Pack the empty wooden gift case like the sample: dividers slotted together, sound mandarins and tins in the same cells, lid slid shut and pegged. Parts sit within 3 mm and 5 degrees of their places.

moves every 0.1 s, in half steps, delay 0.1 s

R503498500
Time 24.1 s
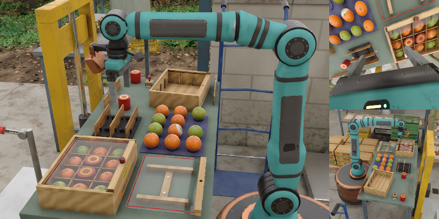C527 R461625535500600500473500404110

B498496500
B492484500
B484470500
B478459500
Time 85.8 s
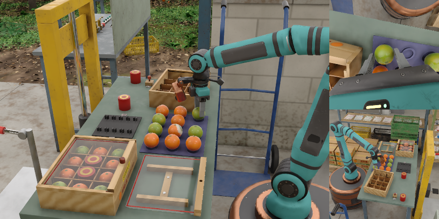C527 R535679600500600500523500403055

R503472500
R503444500
R502410499
R498390501
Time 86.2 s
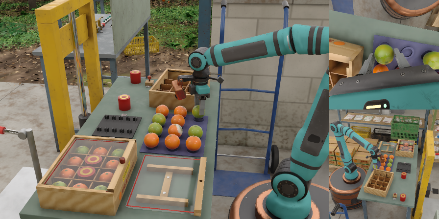C527 R535677600500600500523500403055

R485388516500496500500
R465400537500492500500
R438430564500488500500
R418458587500486500500
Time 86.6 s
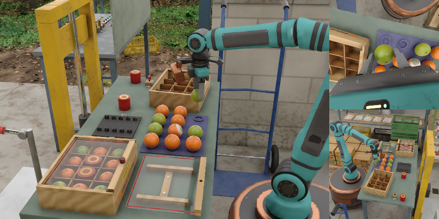C527 R534658601500600500525500403055

R406482601500484500500
R401492605500482500500
R401498605500480500500
R403502601500480500500
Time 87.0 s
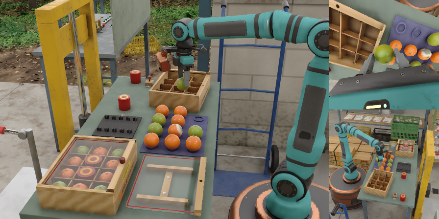C527 R517651619500600499535499406055

R410514596503482500500
R418526587503484500500
R440550563
R462572536501494502500
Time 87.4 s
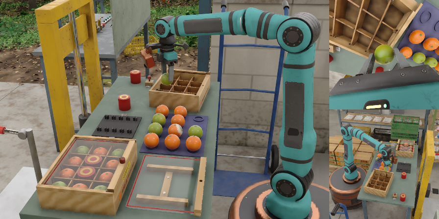C527 R502653635500600499544499410055

R485578514
R496570501
R499554496
R499542496500500500500
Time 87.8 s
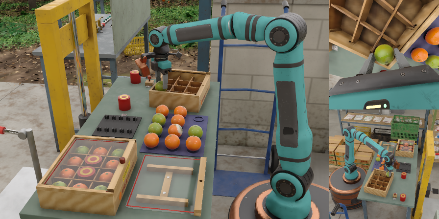C527 R495667642500600500548500412055

R499524496
hold
R500500497
hold
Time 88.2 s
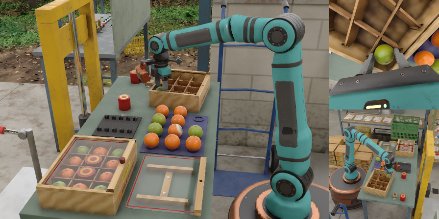C527 R494673642500600500548500412055

hold
R502498499500500500504
R502496499
R502482499
R504460499
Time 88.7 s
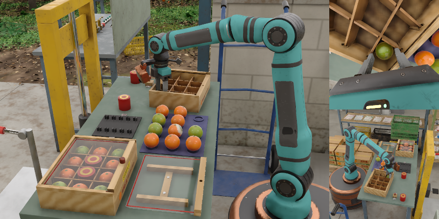C527 R494673642500600500548499412059

R505434486
R502416463
R498418428
R496440392
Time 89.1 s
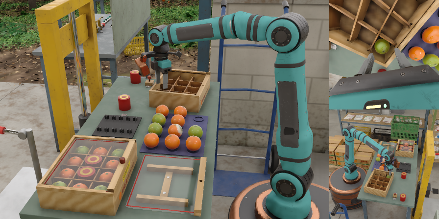C527 R495662638500600500548500412059

R494468366
R493486352
R495498351
R496506352
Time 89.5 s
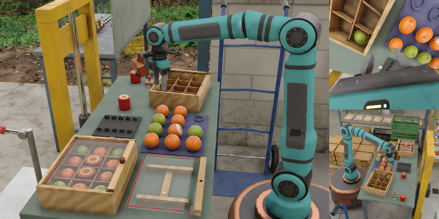C527 R493656618500600500548500412059

R496518365498500501509
R496536380
R497550407
R500560440
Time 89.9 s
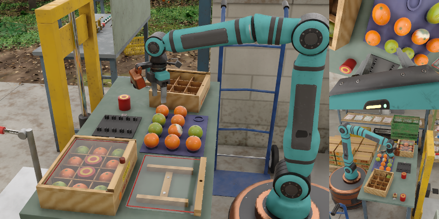C527 R492660592500600500548500412068

R500552470
R502530489
hold
hold
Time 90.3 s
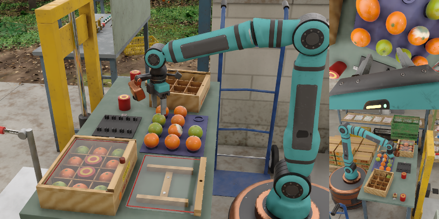C527 R492668586500600500548500412068

hold
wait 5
R499510498
R496522498
R495536496
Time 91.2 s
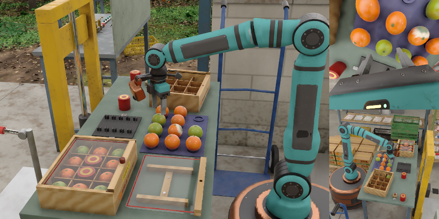C527 R492669586500600500548500412068

R498540497
R500538497
R502534499
R502522499
